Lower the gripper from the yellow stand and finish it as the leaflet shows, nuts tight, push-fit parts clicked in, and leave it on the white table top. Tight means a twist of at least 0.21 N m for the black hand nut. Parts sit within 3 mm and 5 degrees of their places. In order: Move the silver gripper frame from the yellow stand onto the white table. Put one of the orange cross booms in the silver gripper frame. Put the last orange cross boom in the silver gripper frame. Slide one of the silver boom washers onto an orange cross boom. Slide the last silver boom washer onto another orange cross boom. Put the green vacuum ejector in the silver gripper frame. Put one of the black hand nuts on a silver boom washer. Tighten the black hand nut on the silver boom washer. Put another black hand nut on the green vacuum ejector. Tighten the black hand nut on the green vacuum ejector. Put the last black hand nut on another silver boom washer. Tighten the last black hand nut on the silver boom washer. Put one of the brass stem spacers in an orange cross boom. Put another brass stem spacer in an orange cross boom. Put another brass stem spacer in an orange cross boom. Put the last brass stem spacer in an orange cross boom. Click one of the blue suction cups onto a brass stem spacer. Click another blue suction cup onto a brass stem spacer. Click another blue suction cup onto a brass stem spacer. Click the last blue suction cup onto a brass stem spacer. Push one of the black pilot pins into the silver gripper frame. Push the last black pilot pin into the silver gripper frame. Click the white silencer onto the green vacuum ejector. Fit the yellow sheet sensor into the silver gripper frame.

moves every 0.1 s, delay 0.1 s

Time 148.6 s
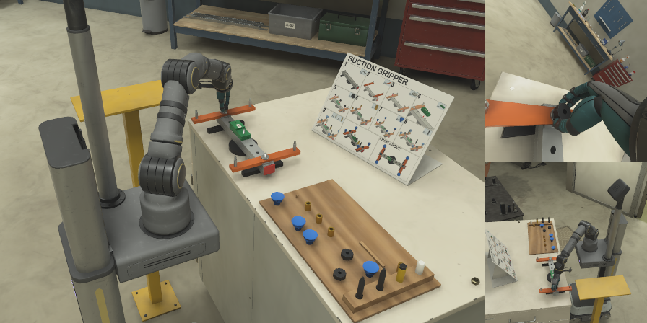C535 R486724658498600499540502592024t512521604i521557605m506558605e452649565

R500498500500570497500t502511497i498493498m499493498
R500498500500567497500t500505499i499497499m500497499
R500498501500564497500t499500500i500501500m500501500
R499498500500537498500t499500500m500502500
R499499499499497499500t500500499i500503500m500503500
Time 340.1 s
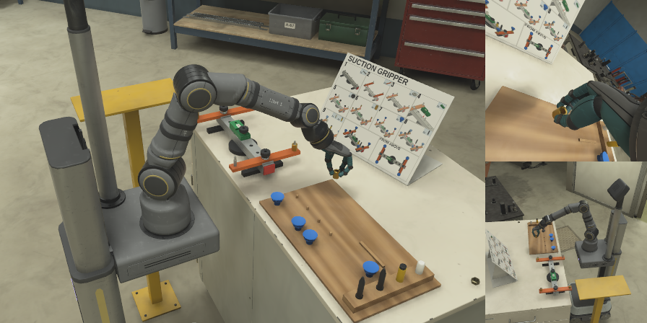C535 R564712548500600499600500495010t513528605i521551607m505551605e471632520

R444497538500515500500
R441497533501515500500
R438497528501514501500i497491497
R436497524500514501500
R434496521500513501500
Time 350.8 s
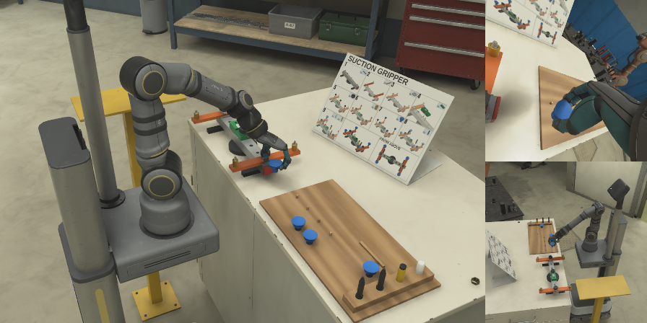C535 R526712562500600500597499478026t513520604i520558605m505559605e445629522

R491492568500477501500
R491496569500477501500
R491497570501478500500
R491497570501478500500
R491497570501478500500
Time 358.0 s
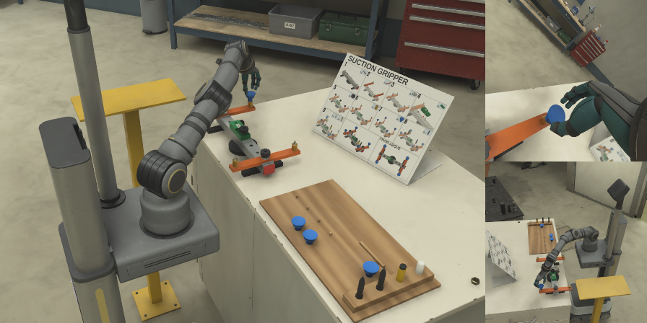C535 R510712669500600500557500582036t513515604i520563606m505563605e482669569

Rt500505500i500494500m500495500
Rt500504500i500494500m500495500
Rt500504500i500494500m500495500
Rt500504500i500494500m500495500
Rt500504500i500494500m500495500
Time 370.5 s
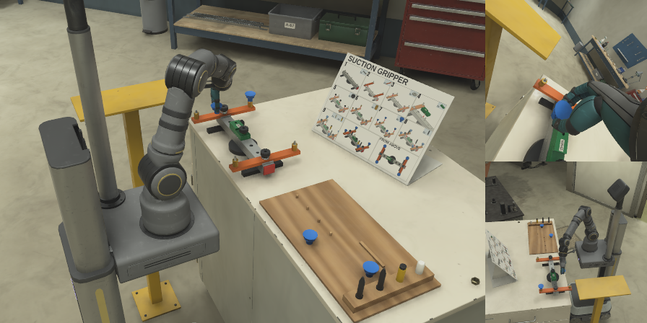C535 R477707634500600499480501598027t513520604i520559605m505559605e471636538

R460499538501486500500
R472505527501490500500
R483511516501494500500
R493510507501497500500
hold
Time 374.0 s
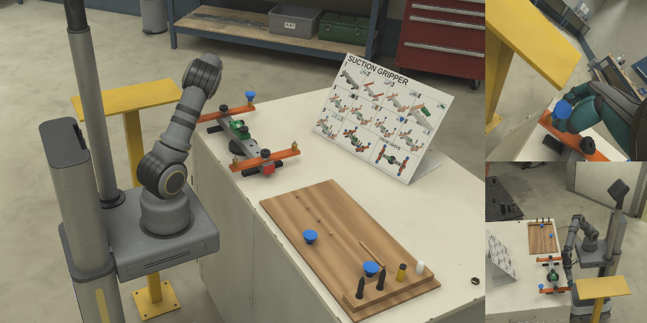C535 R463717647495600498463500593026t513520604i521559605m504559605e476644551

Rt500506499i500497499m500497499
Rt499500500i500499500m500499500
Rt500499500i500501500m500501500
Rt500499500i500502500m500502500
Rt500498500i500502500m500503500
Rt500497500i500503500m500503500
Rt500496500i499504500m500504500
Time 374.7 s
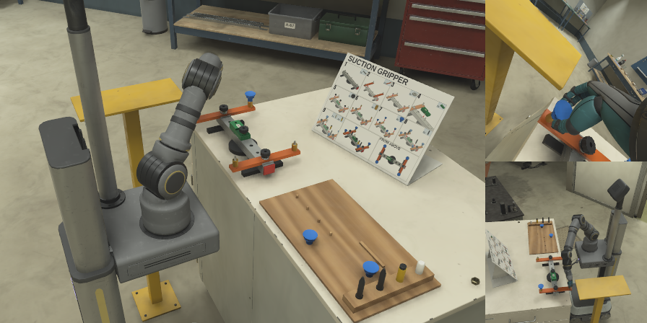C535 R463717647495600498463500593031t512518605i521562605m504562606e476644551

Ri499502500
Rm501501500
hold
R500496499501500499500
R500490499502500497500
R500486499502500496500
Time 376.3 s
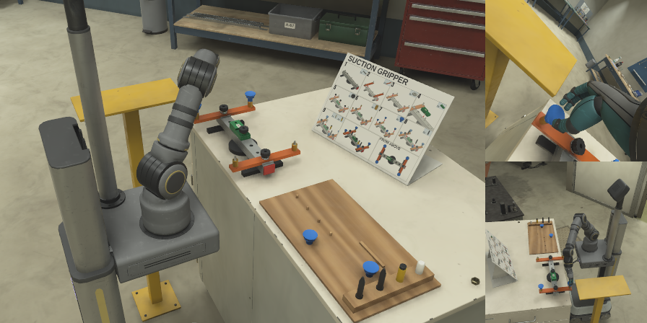C535 R462712648500600500463500593024t512521605i520558605m505557606e474642549

Rt500505500i500495500m500494500
Rt500505500i500495500m500494500
Rt500505500i500495500m500494500
Rt500505500i500495500m500494500
Rt500505500i500495500m500494500
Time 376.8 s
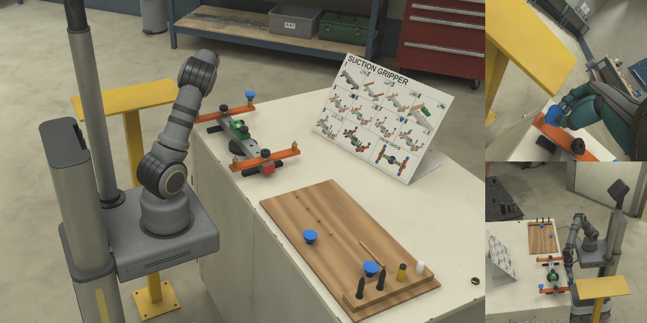C535 R462712648500600500463500593008t513528605i520550605m505548606e474642549

Rt500505500i500495500m500494499
Rt500505500i500495500
R501501499t500506500i500494500
R501504499t500505498i499497499m500497499
R501507499t501512495i498494497m499494497
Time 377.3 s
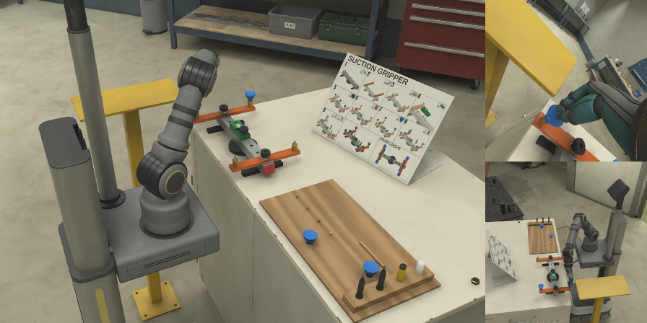C535 R462712648500600500463500593000t513535605i520544606m506542605e474642549

R500508499t501508497i499495498m499496498
R500508499t500505499i500499499m500498499
R500511500t501511496i499497498m500496498
R500512500t502516494i498495498m499493497
Rt502515494m499494497
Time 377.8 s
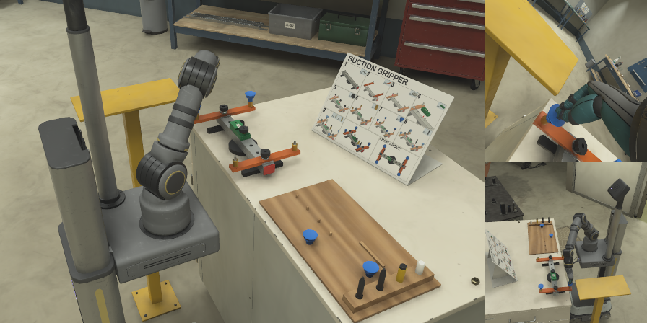C535 R462713647500600501463499593000t512536604i519540605m505541605e474643550

hold
R501511501t502513495i499496498
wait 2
R501499500
R503488496t502512495i500498499m500495497
R513485480500503500500t501503498i501505501m500503499
R523485461500506500500t501487501i502517502m501517501
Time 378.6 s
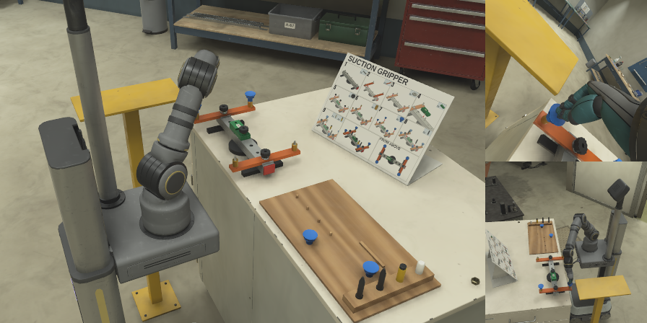C535 R463712647500600500463500593000t512536604i519540605m506541605e473641547

R531492447500508500500t500475501i502525501m501522501
R534497442500508500500t500475501i501521500m500522501
R535500440500508500500i499515499m499514500
R535501440499508500500
R535501439499508500500i499503499
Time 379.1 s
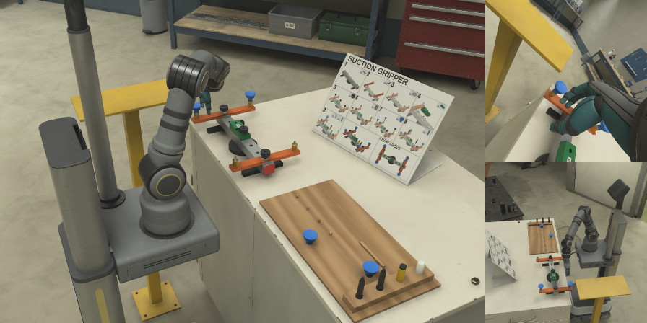C535 R476709625500600501474499596043t513511605i520567606m506567606e465632528

R535501440499508500500
R535500440500508500500
R535500440500508500500
R535499440500508501500
R535499440499508501500
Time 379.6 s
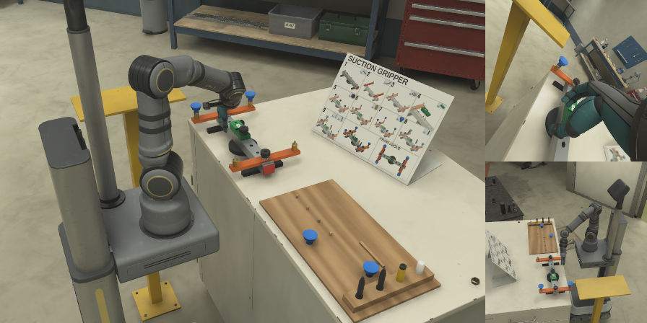C535 R491709599500600501486499599046t513510605i520568605m505569606e446630524

R535499441499509500500
R535500441499509500500
R535500440499509500500
R535500440499508500500
R535500440499508500500
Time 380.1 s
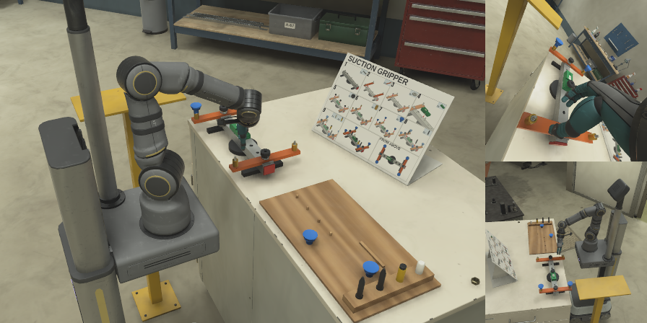C535 R506709574500600500499500600046t513510605i520569605m505569606e443630523

R535500440500508500500
R536500440500508500500
R536500440499508500500
R536500440499508500500
R535500440499509500500
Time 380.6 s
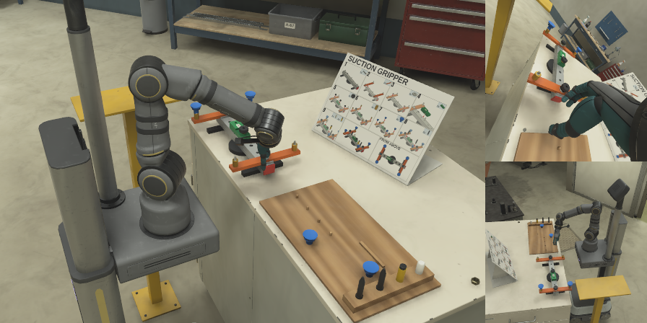C535 R521709548500600501511499599046t513510605i520569605m505569606e452629520

R535500440499509500500
R534501441499509500500
R535503441499508500500
R534508442500508500500
R532520446500509500500
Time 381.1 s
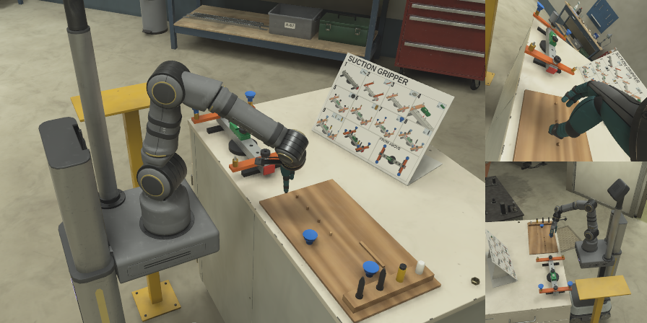C535 R536710523500600500523500597046t513510605i520569605m505569606e466631512

R528531452500509500500
R523539461499508500500e531515475
R518540470499507500500
R512535481
R506527490500503499500
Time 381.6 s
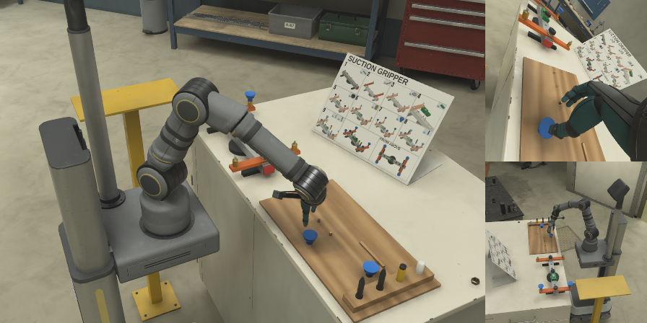C535 R547724505499600500534500594046t513510605i520569605m505569606e479638503

R503516496
hold
hold
hold
R500500501
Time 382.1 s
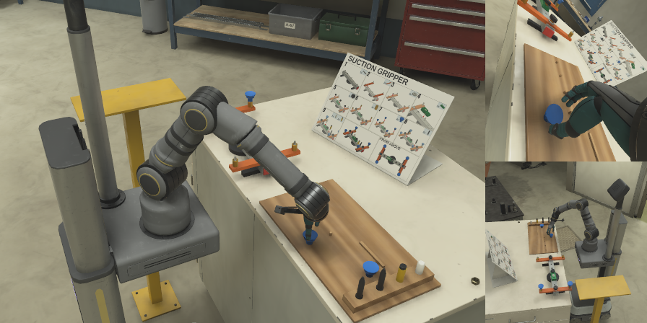C535 R548729503500600500536500593046t513510605i520569605m505569606e481639501

hold
hold
hold
hold
hold
hold
R500501501
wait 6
R499506500
R499512500
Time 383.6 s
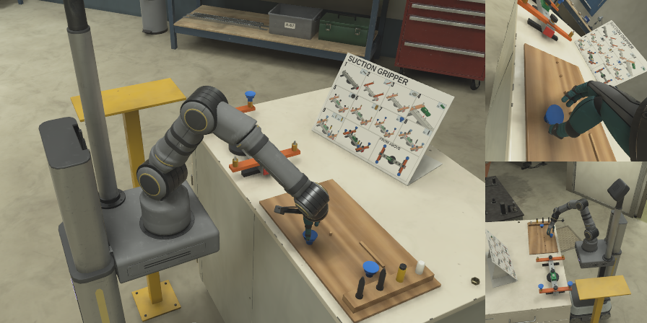C535 R547730503500600500536500593046t513510605i520569605m505569606e481639501

R499516500
R500515500499500500500
hold
hold
R501501500
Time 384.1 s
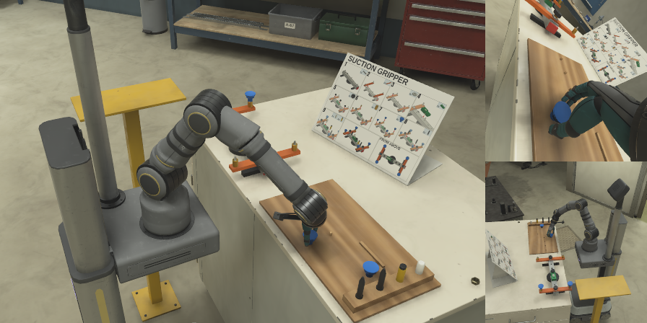C535 R547735503500600500536500593046t513510605i520569605m505569606e483640500

Rt500503500i500497500m500497500
Rt500506500i500495500m500495500
Ri500495500m500495500
Rt500505500i500495500m500494500
Rt500505500i500495500m500494500
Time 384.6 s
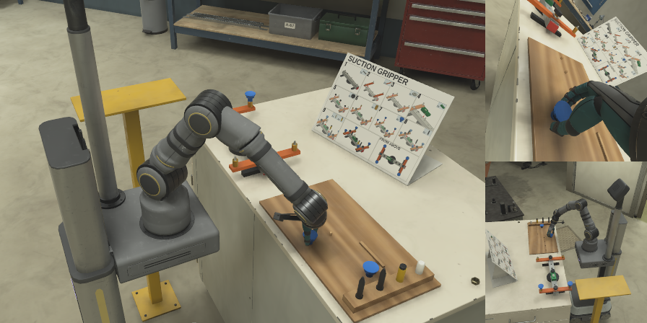C535 R547735503500600500536500593035t513515605i520563605m505563606e483640500

Rt500504500i500495500m500494500
Rt500505500i500494500m500494500
Rt500502499i500499499m500499499
Rt500508498i500498499m500497498
Rt501513497i499496499m500495498
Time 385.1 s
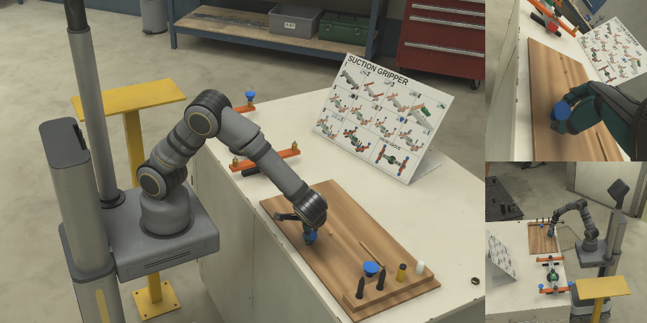C535 R547735503500600500536500593029t513517605i520559605m505559605e483640500

Rt501515497i499494499m500493498
Ri499493499
hold
Rm500492497
hold
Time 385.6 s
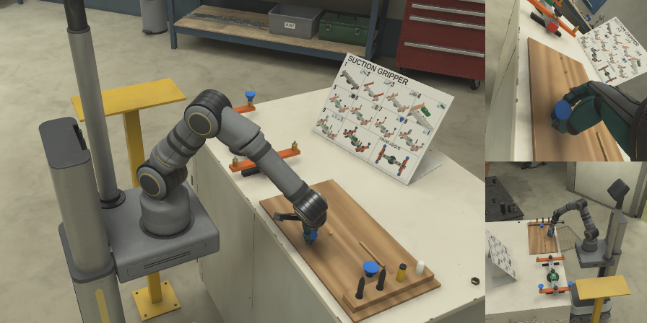C535 R547735503500600500536500593027t513519604i520559605m505559605e483640500

hold
R500488501
R500475504500501500500
R500460514500503500500
R500452526500506500500
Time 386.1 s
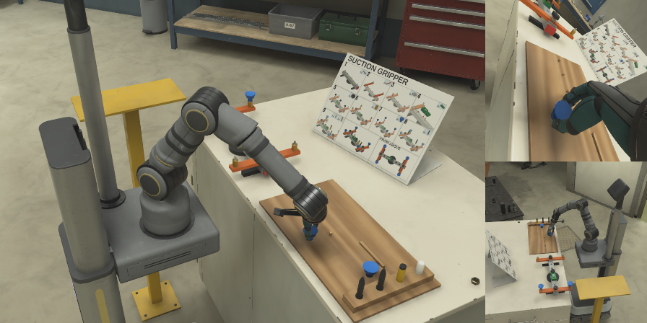C535 R547728505500600500537500593027t513519604i520559605m505559605e480638502

R499451537500507500500
R499455545500508500500
R499467553501509500500
R499478560501509500500
R499488564501509500500
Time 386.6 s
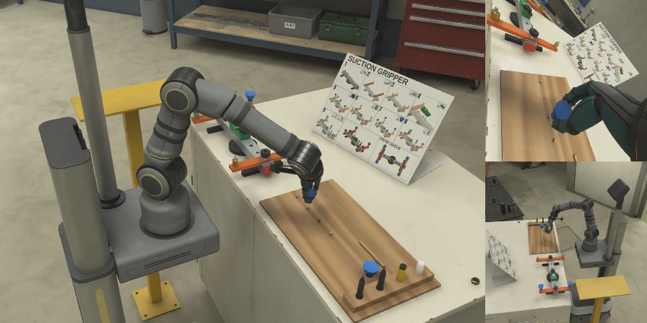C535 R547711524500600500548500587027t513519604i520558605m505558605e467631513

R499493566500509500500
R499495566500509500500
R499496566500508500500m500493498
R499496566501508500500
R499496567501508500500
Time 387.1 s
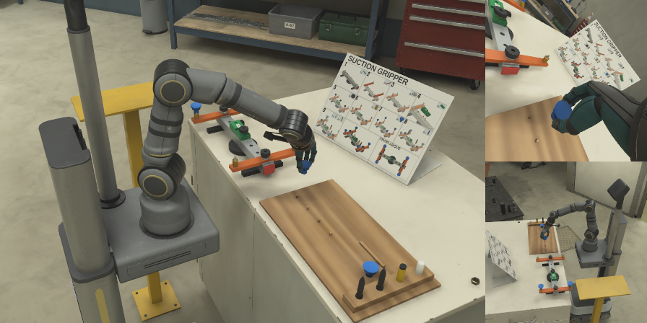C535 R546709553500600499559501581027t513519604i520558605m506559605e462630518

R499496567501509500500
R499496566500509500500
R499496566501509499500
R499496565501508499500
R499497560501508499500
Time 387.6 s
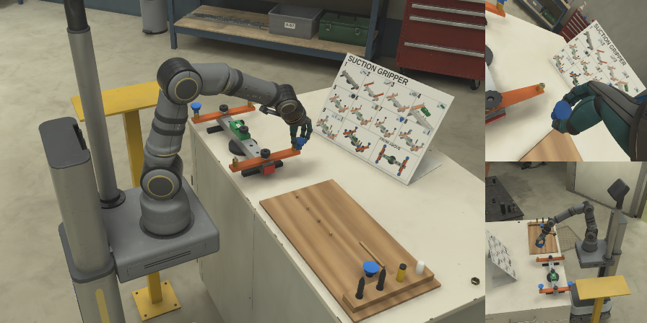C535 R545707582500600499569501572027t513519604i520558605m506559605e467631523

R499498552501507500500
R499504536501505500500
R500510521
R500510509
R501506503500501500500
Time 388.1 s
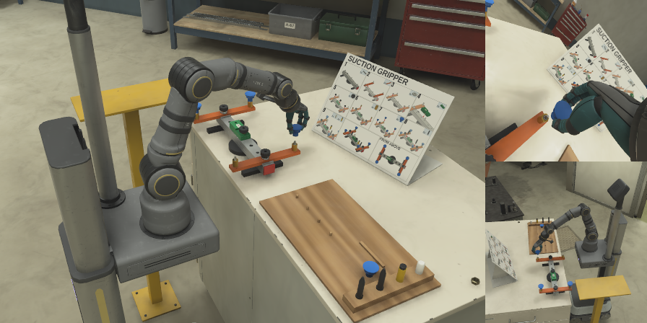C535 R544710597500600500573500568027t513519604i520558605m506559605e473634529

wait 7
R501499499
hold
hold
hold
R500500499
hold
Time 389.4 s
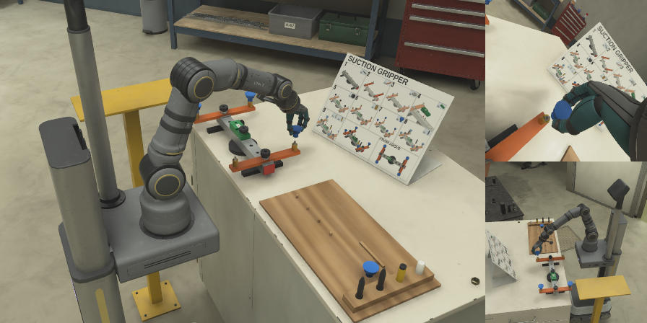C535 R545710597500600500574500567027t513519604i520558605m506559605e473634529

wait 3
R501504500501500501500t502513497i499493498m499494499
R501509500502500502500
R501511500
R501511499501500502500
R501509499501500501500
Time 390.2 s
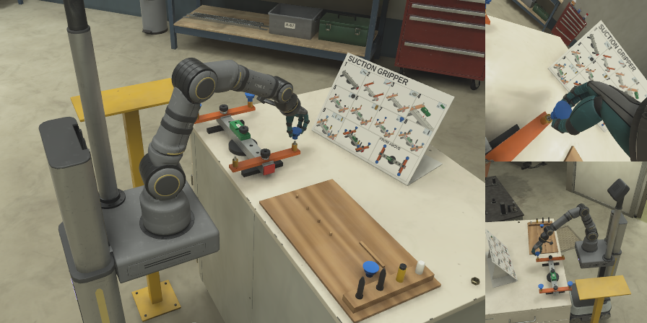C535 R545713597498600501574501567027t513519604i520558605m505558606e474635529

R500508499
R500508499
R500507499
R500505499
hold
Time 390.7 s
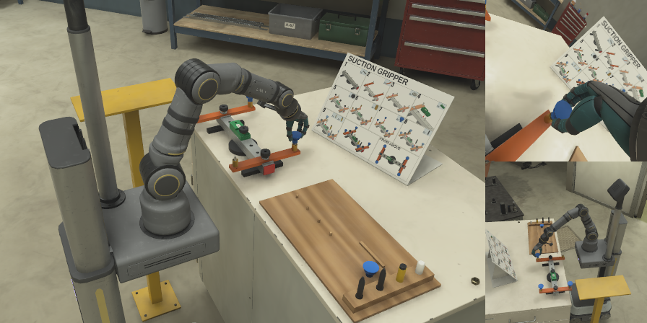C535 R545716597497600502574501567026t513519604i520559605m505558606e476635529

hold
hold
Rt500507499i500496499m500497499
Rt500499500i500499500m500499500
Ri500501500m500501500
Rt500499500i500502500m500502500
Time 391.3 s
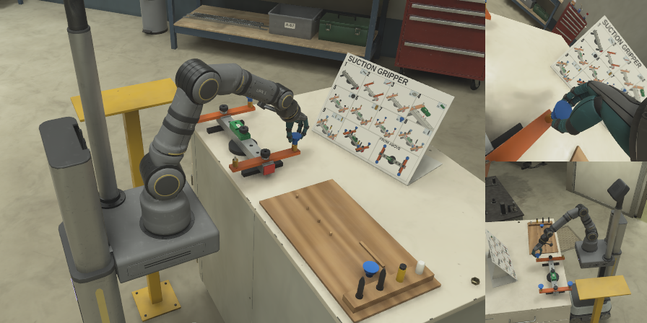C535 R545717597497600502574501567028t513518604i520559605m505559606e476635529

Rt500498500i500502500m500502500
R501500500t500497500i500503500m500503500
Rt500496500i500503500m500503500
Rt500498500m500504500
hold
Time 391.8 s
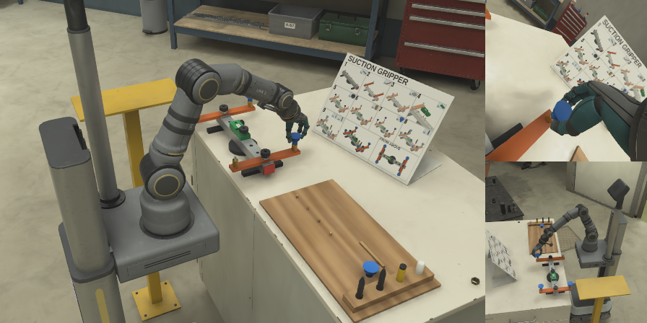C535 R545717597497600502574501567036t513515604i520563605m505563606e476635530

hold
R500496499499500499500m501500499
R500491499499500498500
R500486500498500498500
R500485500499500498500
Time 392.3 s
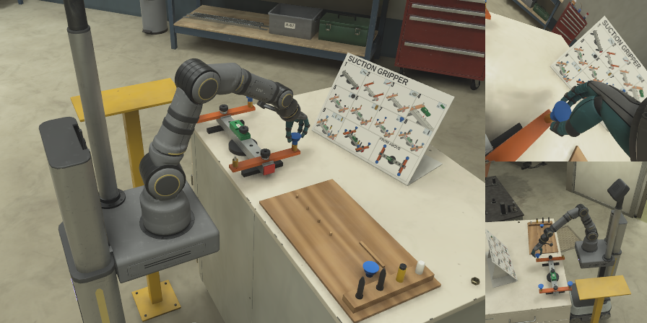C535 R545715597499600501574500567037t513514604i520564605m505565605e474635530

R501488501
hold
hold
hold
Rt500505500i500495500m500496500
hold
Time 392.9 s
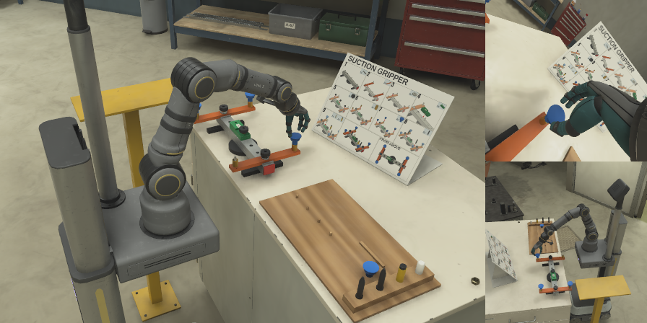C535 R545712597500600500574500567037t513514604i520564605m506564605e473634529

Rt500505500i500495500m500496500
Rt500504500i500495500m500496500
Rt500504500i500495500m500496500
Rt500504500i500495500m500496500
Rt500504500i500495500m500496500
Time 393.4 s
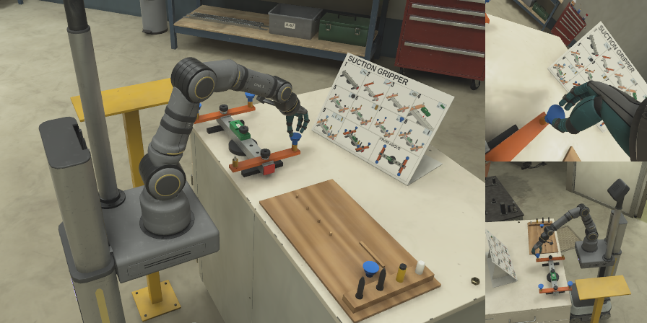C535 R545712597500600500574500567022t513521605i520555605m506558605e473634529

Rt500504500i500495500m500496500
Rt499504500i500495500m500496500
Rt499505500i500495500m500496500
Rt500505500i500494500m500496500
Rt500505500i500494500m500496500
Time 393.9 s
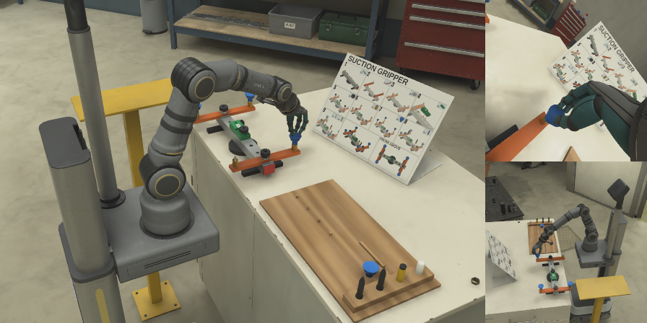C535 R545712597500600500574500567010t512528605i521548606m506552605e473634529

Rt500505500i499495500m500495500
Rt500505500m500495501
Rt500505500m500495500
hold
R500501499t500506498i499496499m500497499
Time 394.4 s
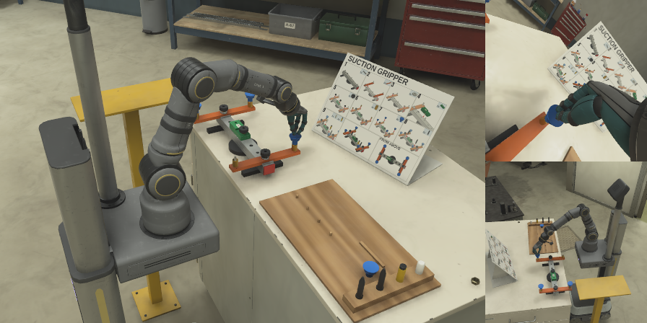C535 R545712597500600500574500567000t513534605i520543606m506544605e473634529

R500504499t501511496i499494498m499495498
R501507499t501511496
R501508500t501503499i500498499m500499499
R501508500
R501511500t501508497i498496498m500497498
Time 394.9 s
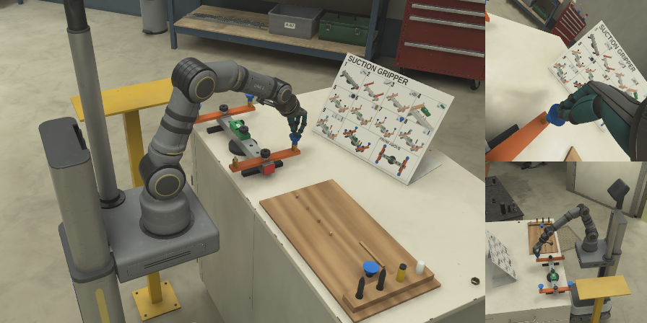C535 R545713597500600500574499567000t512537604i520541605m505543605e474634530

R501512500t502516493i497493497m499493496
Rt503518492i497492497m499492496
hold
R503511500
hold
